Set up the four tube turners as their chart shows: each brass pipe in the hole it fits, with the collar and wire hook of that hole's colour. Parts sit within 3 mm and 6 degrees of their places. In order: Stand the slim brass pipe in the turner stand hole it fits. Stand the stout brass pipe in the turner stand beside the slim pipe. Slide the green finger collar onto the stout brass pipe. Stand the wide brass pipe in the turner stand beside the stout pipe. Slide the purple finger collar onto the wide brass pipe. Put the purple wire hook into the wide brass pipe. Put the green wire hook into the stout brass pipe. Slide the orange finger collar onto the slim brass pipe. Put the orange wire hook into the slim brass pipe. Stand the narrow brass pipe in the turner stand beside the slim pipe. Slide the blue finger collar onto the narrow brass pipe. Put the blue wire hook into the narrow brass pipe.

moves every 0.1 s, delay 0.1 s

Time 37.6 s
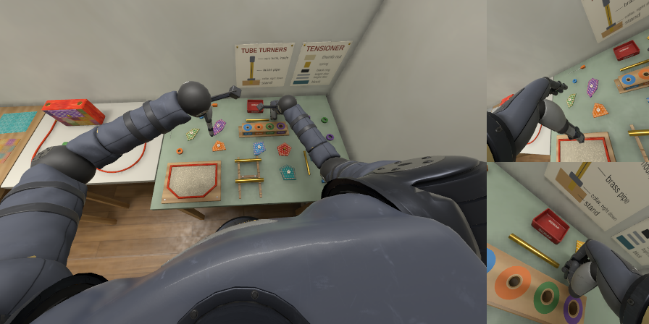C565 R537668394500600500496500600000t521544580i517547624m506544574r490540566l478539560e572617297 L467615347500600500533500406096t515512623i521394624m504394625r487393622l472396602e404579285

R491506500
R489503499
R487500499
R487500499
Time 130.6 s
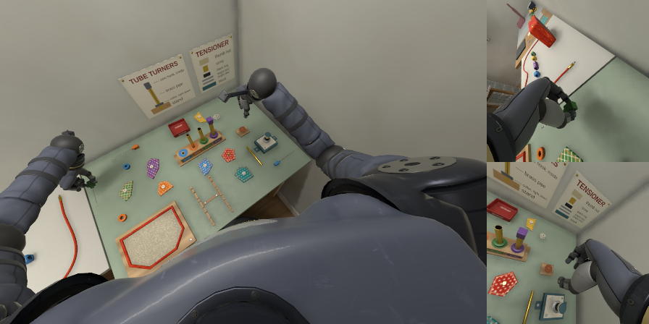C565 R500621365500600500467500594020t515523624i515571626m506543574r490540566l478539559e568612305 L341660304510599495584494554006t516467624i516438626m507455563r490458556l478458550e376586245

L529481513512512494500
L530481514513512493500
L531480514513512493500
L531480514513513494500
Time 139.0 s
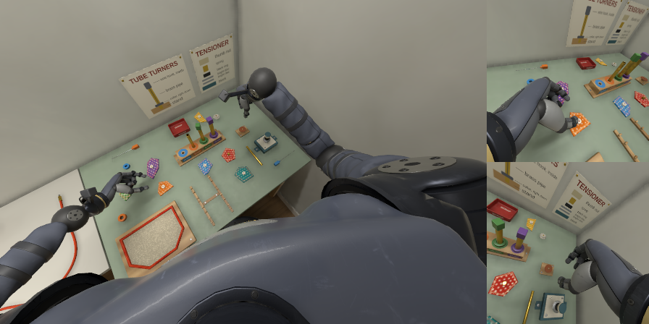C565 R500621365500600500467500594020t515523624i515571626m506543574r490540566l478539559e568612305 L399653300564572528546494411024t515480624i515427626m507456574r490460566l479461559e373581197

L477510468496495509500e503487479
L478509470496495509500e512500471
L476510467496495510500e518505467
L473511463495494512500e521505465
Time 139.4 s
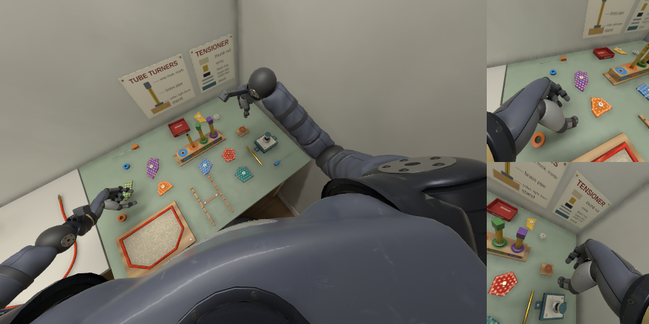C565 R500621365500600500467500594020t515523624i515571626m506543574r490540566l478539559e568612305 L388657286551582528554496416024t515480624i515427626m507456574r490460566l479461559e373573188

L475511465495494511500e521506469
L479509472496495509500e519507476
L485507481497497506500e514506484
L491505488498498504500e509504490
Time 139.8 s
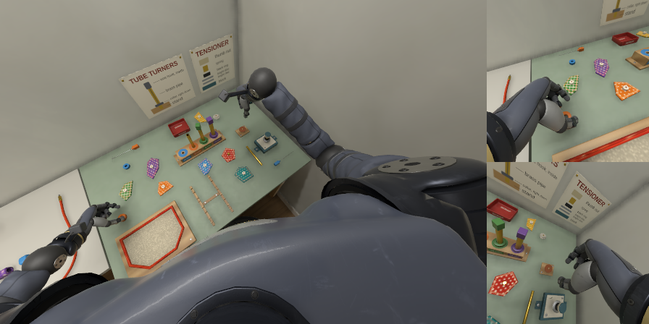C565 R500621365500600500467500594020t515523624i515571626m506543574r490540566l478539559e568612305 L378662273536589526560499420024t515480624i515427626m507456574r490460566l479461559e381575175

L495502494e505502495
Le502501498
hold
hold
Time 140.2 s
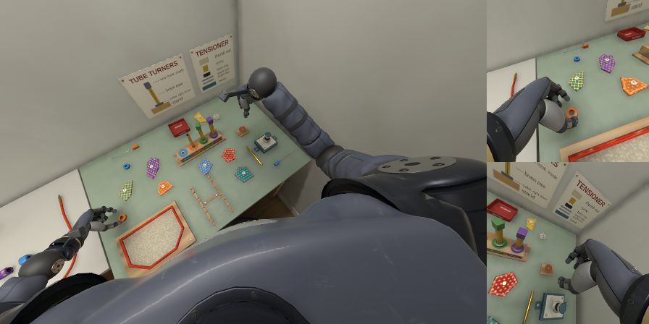C565 R500621365500600500467500594020t515523624i515571626m506543574r490540566l478539559e568612305 L376663271534591526561500421024t515480624i515427626m507456574r490460566l479461559e383575173

hold
hold
L500505500
L501510500
L501515500
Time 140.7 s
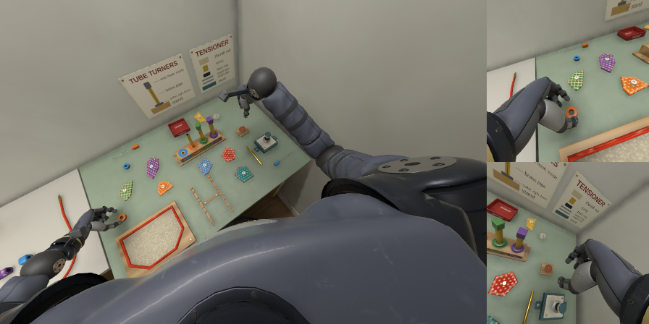C565 R500621365500600500467500594020t515523624i515571626m506543574r490540566l478539559e568612305 L376664271534591526561500421024t515480624i515427626m507456574r490460566l479461559e383576173

L500517500
L500514500
L500508500
L500503500
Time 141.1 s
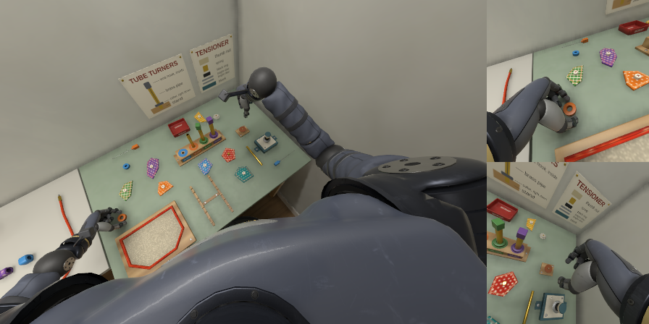C565 R500621365500600500467500594020t515523624i515571626m506543574r490540566l478539559e568612305 L376670271534591526561500421024t515480624i515427626m507456574r490460566l479461559e384580175

L500502499
Lt500495500i500506500
L500501499500500500500t500494500
Li500507499
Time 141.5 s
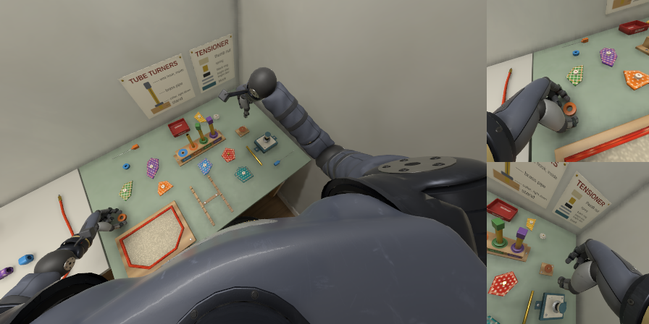C565 R500621365500600500467500594020t515523624i515571626m506543574r490540566l478539559e568612305 L376670271534591526561500421021t515479624i515428626m507456574r490460566l479461559e384580175

Lt500495500i500508499
Lt499496500
Lt499497499i500504499
Lt500492498i501508498m500500497r500500497l500500498
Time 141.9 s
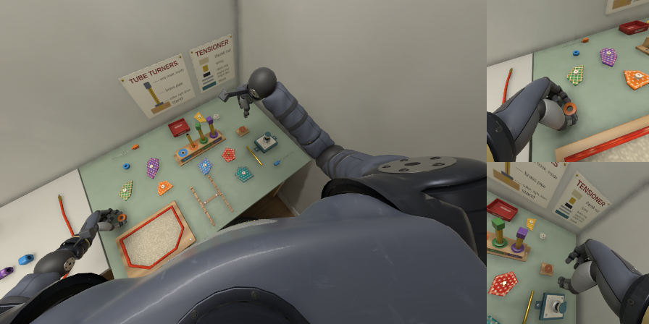C565 R500621365500600500467500594020t515523624i515571626m506543574r490540566l478539559e568612306 L376670271534590526561500421016t516475625i515433626m507456574r490460566l479461559e384580175

Lt500491497i502509497
Lt500490498i502510498m500500497r500500497l501500497
L500499500m500500497r500500497
L500495500t500492498i501508498m500500497l501499498
L500489500m500500497r500500497l500500498
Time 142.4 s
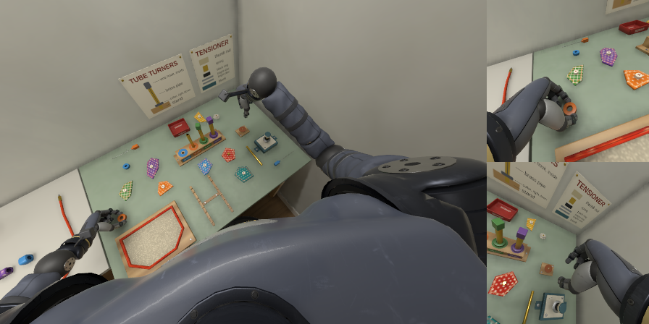C565 R500621365500600500467500594020t515523624i515571626m506543574r490540566l478539559e568612305 L376670271534591526561500421015t516475624i516434626m507456570r490460562l479460557e384580175

L500483500t500495499i500505499m500500497r500500497l500500498
L501483500i500504499r500499498l500499498
L501487500l500499499
L500493501m500500501r500499500
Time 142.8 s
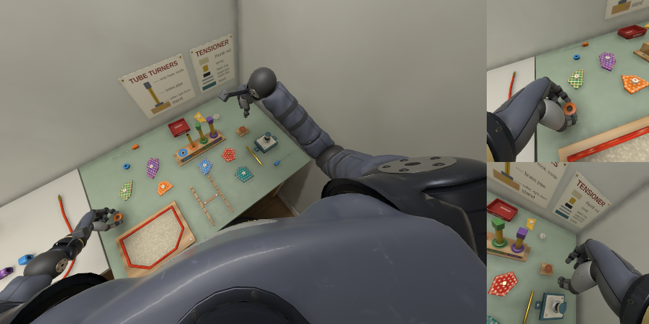C565 R500621365500600500467500594020t515523624i515571626m506543574r490540566l478539559e568612305 L376664271534591526561500421016t515475624i515434626m507456567r490460559l479460554e384577173

hold
hold
hold
L503498503r500500501l500501501
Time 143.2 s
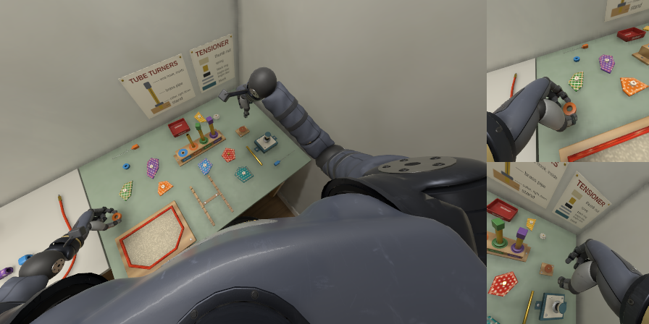C565 R500621365500600500467500594020t515523624i515571626m506543574r490540566l478539559e568612305 L376663271534591526561500421016t515475624i515433625m507456567r490459559l478459554e384576172

L507495508
L512492515
L518489521
L523485528e510525507
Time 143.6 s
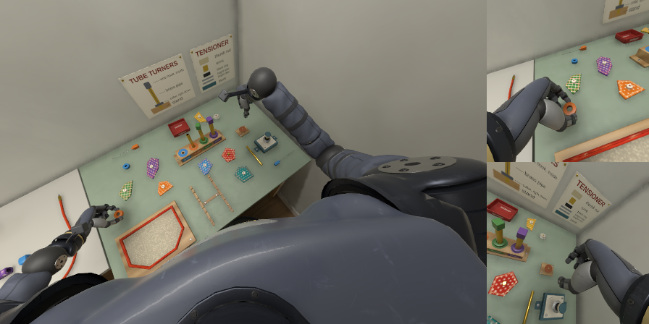C565 R500621365500600500467500594020t515523624i515571626m506543574r490540566l478539559e568612306 L379661274534591526561500421016t515475624i515433625m507456568r490459560l478460554e386579172

L527482534e509528513
L530480538
L532480539
L532480539500501500500
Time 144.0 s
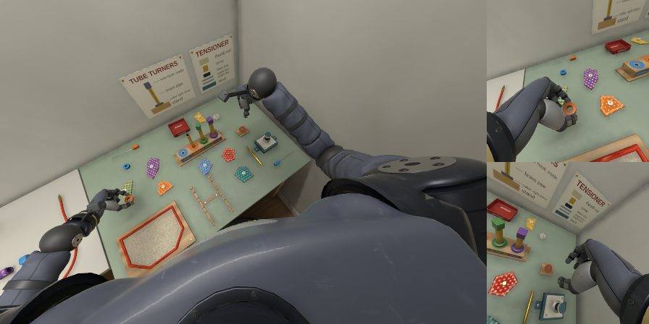C565 R500621365500600500467500594020t515523624i515571626m506543574r490540566l478539559e568612305 L390654288534591526561500421016t515475624i515433625m507456568r490459560l478460555e390592178

L532479539
L531479539
L532480539t501495499i501506499
L532480539i500505499
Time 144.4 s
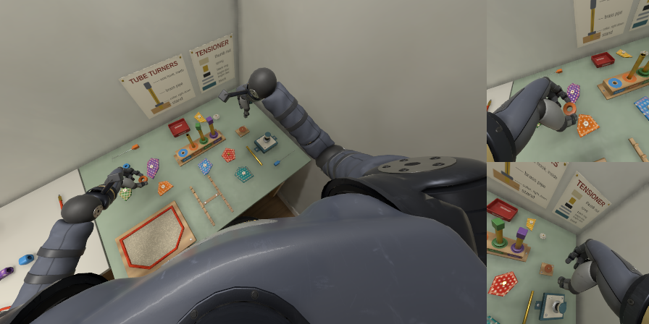C565 R500621365500600500467500594020t515523624i515571626m506543574r490540566l478539559e568612305 L404645305534591526561500421016t515475624i515433625m507456568r490459560l478460555e393606192

L532479539
L531479539
L531480539500501499500
L531483538
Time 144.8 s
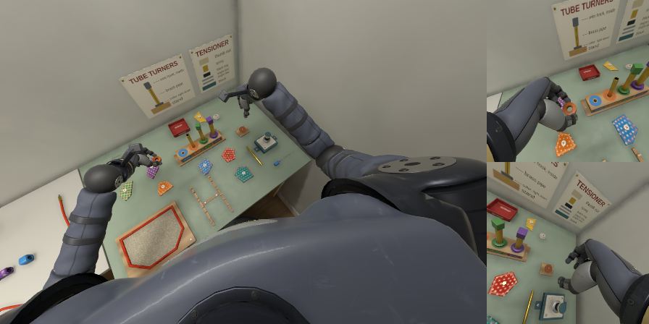C565 R500621365500600500467500594020t515523624i515571626m506543574r490540566l478539559e568612305 L418636322534591526561500421016t516475624i515433625m507456568r490459560l478460555e399616214

L531488538
L531494537
L529500535
L524505529e517501529
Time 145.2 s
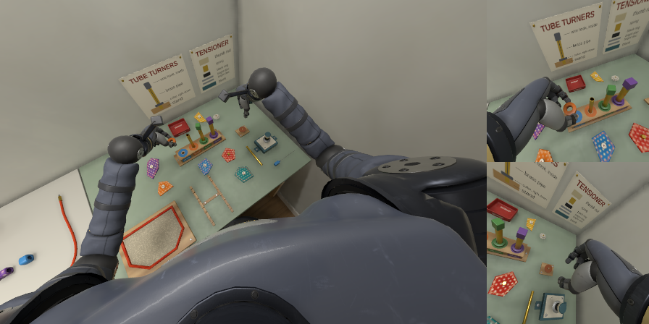C565 R500621365500600500467500594020t515523624i515571626m506543574r490540566l478539559e568612305 L431631338535590525560499420016t516475624i515433625m507456568r490459560l478460555e408620235

L519508523e513500521
L513508516t500494499i501506499
L508507510t500495499i501505499
L504503505
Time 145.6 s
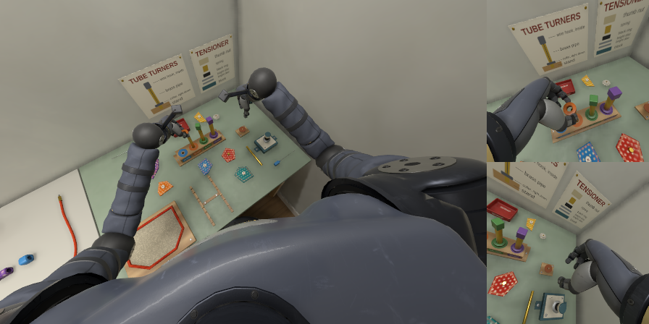C565 R500621364500600500467500594020t515523624i515571626m506543574r490540566l478539559e568612305 L440634349535590525560499420016t516475624i515433625m507456568r490459560l478460555e414620245

hold
hold
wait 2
L499501499
L499502499
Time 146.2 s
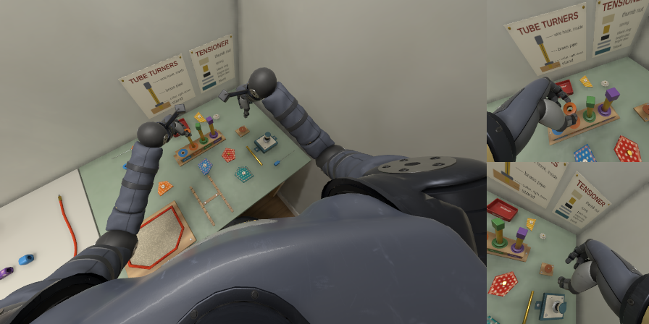C565 R500621365500600500467500594020t515523624i515571626m506543574r490540566l478539559e568612305 L441635350535590525560499420016t516475624i515433626m507456568r490459560l478460555e416620246

L499504499500500501500
L498507499
L499511499501500501500
L500515499
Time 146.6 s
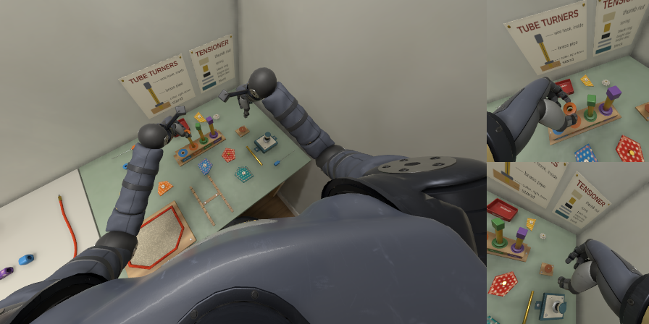C565 R500621365500600500467500594020t515523624i515571626m506543574r490540566l478539559e568612305 L440636350534591525560500420016t516475624i515433626m507456568r490459560l478460555e415621245

L500522499
L500528500
L500532500
L500534500
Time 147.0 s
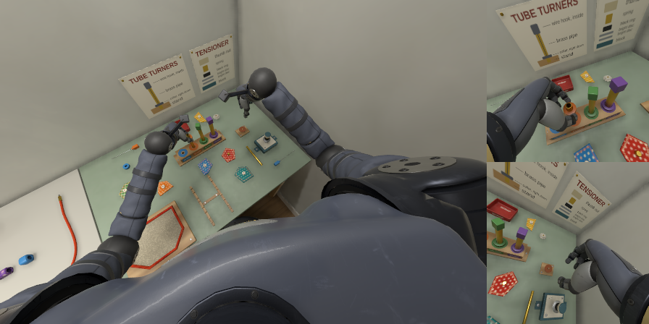C565 R500621365500600500467500594020t515523624i515571626m506543574r490540566l478539559e568612305 L440645350533591526560501420016t516475624i515433626m507456568r490459560l478460555e417622242

L500531500
L500526499t499497499i500504499
L500517500t500499500i500501500e500500498
L500509500t500501500i500499500
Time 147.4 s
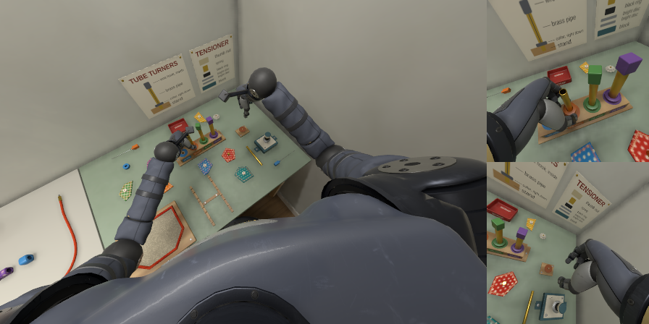C565 R500621365500600500467500594020t515523624i515571626m506543574r490540566l478539559e568612305 L440659350533591526560501420016t516475624i515433625m507456568r490459560l478460555e419624239

Lt500502500i500498500
Lt500503500i500497500
Lt500505500i500496500
L500501500t500507500i500492500m500500502r500500502l500500502
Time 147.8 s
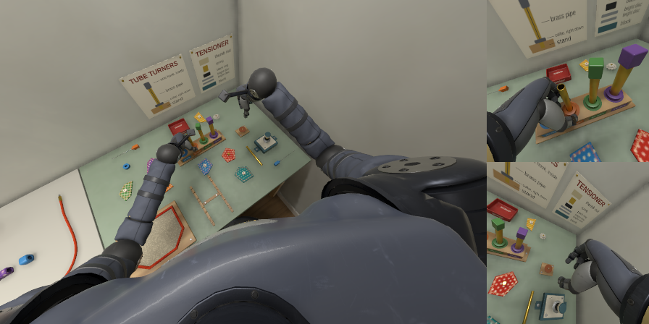C565 R500621365500600500467500594020t515523624i515571626m506543574r490540566l478539559e568612305 L440661350533591526560501420018t516477624i515431626m507456568r490459560l478460555e419623239

Lt499507500i500492499m500500505r500500503
Lt499507500i500493499
L500499500t499500500i500499500m499500504r500500502l500500502
L498496498r500500502
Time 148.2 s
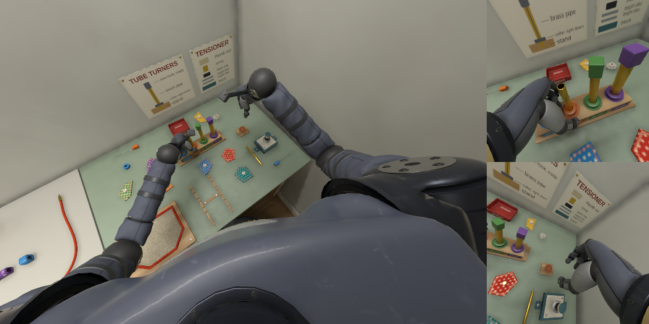C565 R500621365500600500467500594020t515523624i515571626m506543574r490540566l478539559e568612305 L440662350533591526560501420030t515484624i515423625m507456572r490459563l478460556e419624239

L495492496t500497500i500502500
L491488494i500502500m500500501r500500502l501500501
L485486493499500501500t500494500i500506500r500501502l501501502
L478486494497500503500t500499500i500501500
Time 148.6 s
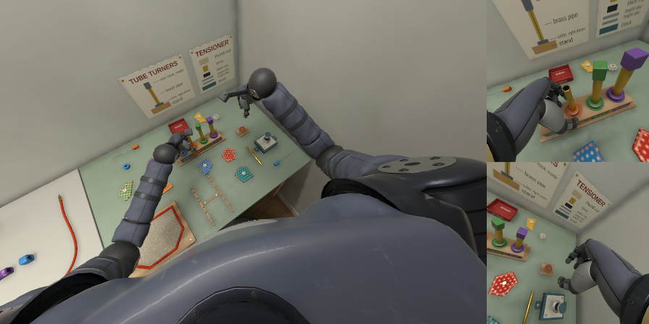C565 R500621365500600500467500594020t515523624i515571626m506543574r490540566l478539559e568612305 L438658348533591526560501420027t515482624i515424625m506456574r490459565l478460558e417623237

L470488496495500506500t500495500i500505500m500500499r500500499l501500500
L464493500493500509500i500504500m500500501r499500500l500499500
L459498503492501511500l500499500
L454503506491501512500t500497500i500504500m500500501r500500501l500500501
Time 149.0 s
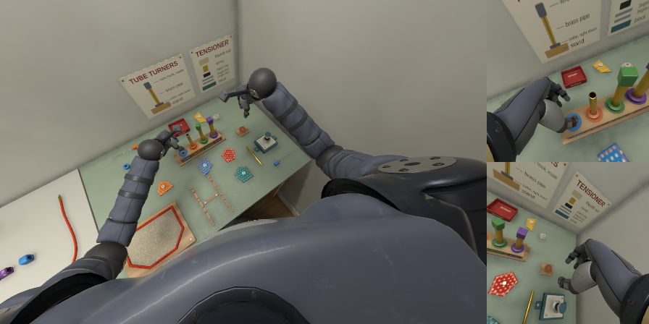C565 R500621365500600500467500594020t515523624i515571626m506543574r490540566l478539559e568612305 L426654346525595520560501420021t515478624i515429625m506456574r490460565l479461559e410620239

L451507508489500514500t500497500i500504500
L451508510489500515500t500497500
L451509510489501515500t500499500e487483524
L450509510489501515500t500494499i500506499m500500498r500500498l500500498e489482524
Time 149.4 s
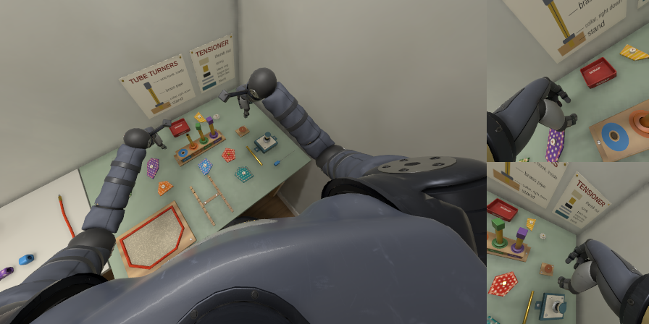C565 R500621365500600500467500594020t515523624i515571626m506543574r490540566l478539559e568612305 L405656349506600505559500420015t515475624i515433625m506457575r490460566l479461560e404614247

L451508509489500515500t500501500i499500500m500500499r500500499l500500499e493483525
L453508509490500515500t500496499i500504499m500500499
L457508509491501514500t500501501i500498501m500500501r500500501l500500501
L464507507492501511500
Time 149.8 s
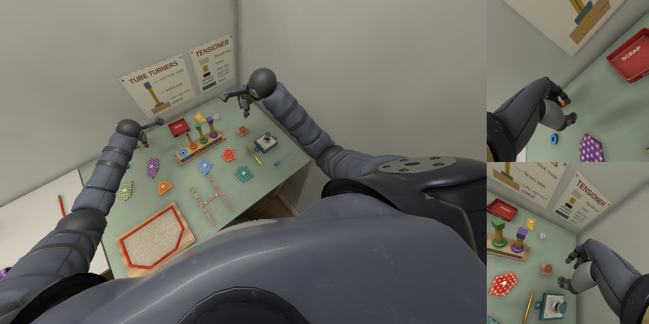C565 R500621365500600500467500594020t515523624i515571626m506543574r490540566l478539559e568612305 L382660353484598489559500419012t515473624i515435625m506457573r490460565l479461559e400606257

L472505505494500509500
L481503503496500506500
L488502502497500504500
hold
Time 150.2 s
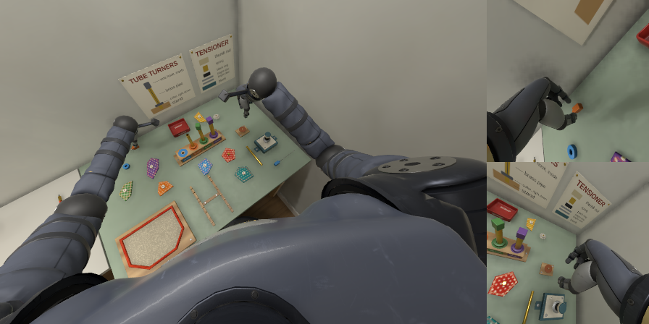C565 R500621364500600500467500594020t515523624i515571626m506543574r490540566l478539559e568612305 L369662355471594479558500419013t515473625i515434626m506457574r490460566l478461560e401602265

hold
hold
hold
L500505499
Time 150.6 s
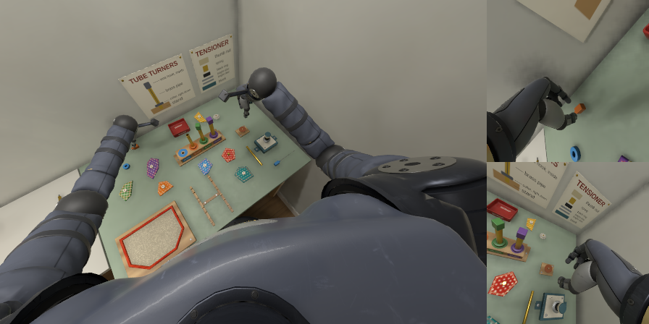C565 R500621365500600500467500594020t515523624i515571626m506543574r490540566l478539559e568612305 L367663355470593478558500419013t515473625i515434626m506457574r490460566l478461560e402601267

L500510499
L500515499
L500517499
L500514499
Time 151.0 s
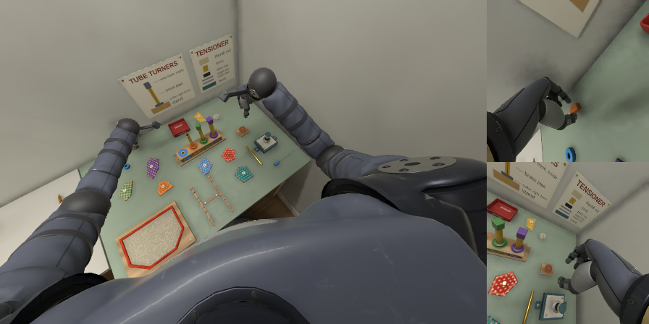C565 R500621365500600500467500594020t515523624i515571626m506543574r490540566l478539559e568612305 L367667355470593478558500419013t515473625i515434626m506457574r490460566l478461560e403601267

L500508500501501500500
L500503500
hold
hold
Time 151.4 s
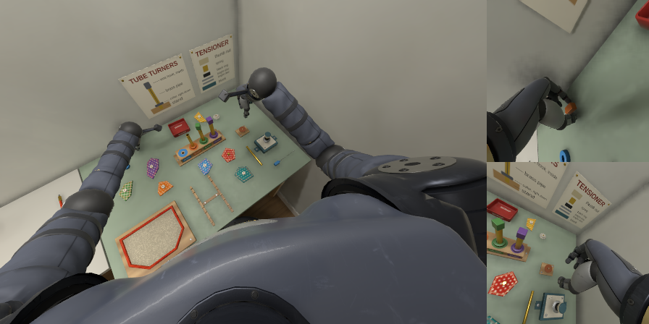C565 R500621365500600500467500594020t515523624i515571626m506543574r490540566l478539559e568612305 L367670355470593479558500418012t515473625i515434626m506457574r490460566l478461560e404602268

Lt500494500i501507500
hold
Lt500494500i501508500
L500502499t500495500i501509499
Lt500498499i500505498
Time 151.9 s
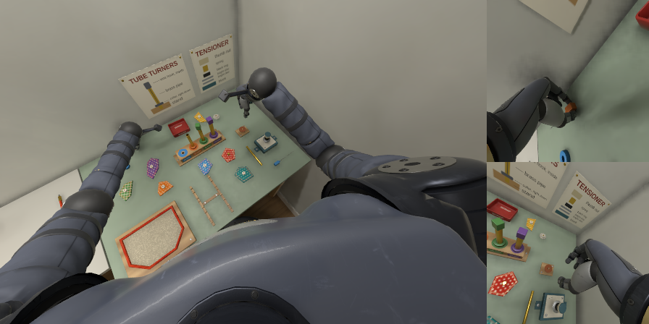C565 R500621365500600500467500594020t515523624i515571626m506543574r490540566l478539559e568612305 L367670355469593479558501418005t515468625i516438627m506457574r490460566l478461560e404602268

Lt500494498i501509497m500500499r500500499l501500499
Lt501489496i502512496m500500497r500500497l501500497
Lt501487496i502513496
L500500499m500500497r500500497
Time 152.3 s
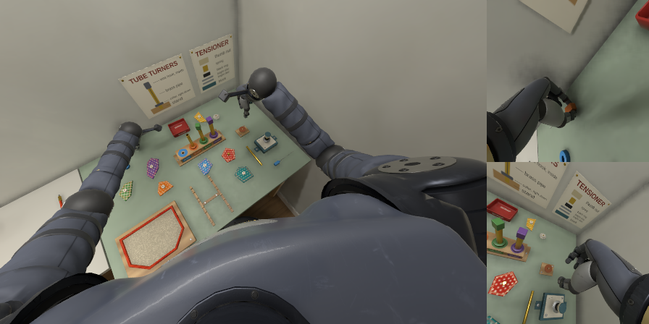C565 R500621365500600500467500594020t515523624i515571626m506543574r490540566l478539559e568612305 L367670355469593479558501418004t515467624i516440626m506456573r490460565l479461559e404602268

L500498499m500500497r500500497l500500498
L500493500t501490497i502511496m500500497l500500498
L500485501t500494499i501508498m500500497r500500497l500500498
L500482500i501506498m500500497r500500497l500499498
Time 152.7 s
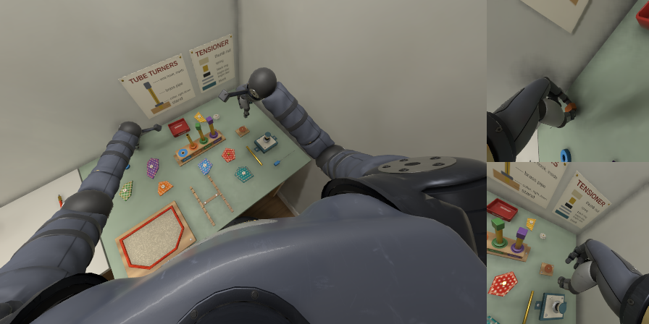C565 R500621365500600500467500594020t515523624i515571626m506543574r490540566l478539559e568612305 L367669354470593479558500418003t515467624i516441626m506456569r490460561l479461556e404602267

L500485499t501494498m500500497r500499498
L500490499t501493498
Lm500500499
hold
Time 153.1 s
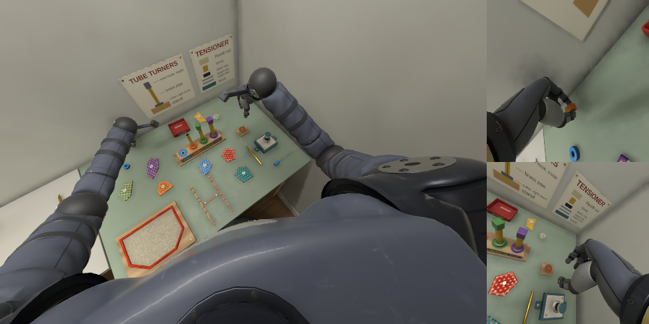C565 R500621365500600500467500594020t515523624i515571626m506543574r490540566l478539559e568612305 L367663354470593479558500418004t515467624i516441626m507456566r490459559l479460554e401602265

hold
L503497500501500499500
L506494500502500497500
L510491498504499495500
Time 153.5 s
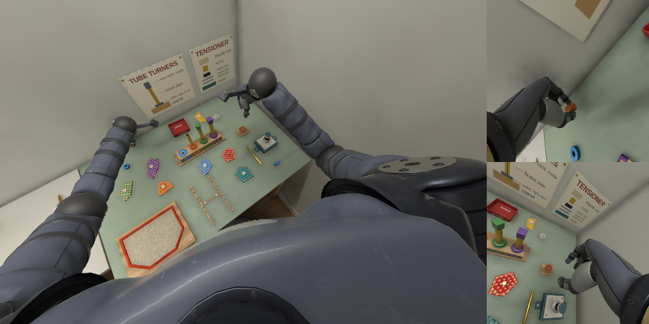C565 R500621365500600500467500594020t515523624i515571626m506543574r490540566l478539559e568612305 L368662354470593479558500418004t515467624i516441626m507456566r490459559l479460554e401602265

L514487498506499492500
L519484497508500489500
L523480497509500487500e490504481
L525479496509500486500t501493498i501507498m500500501
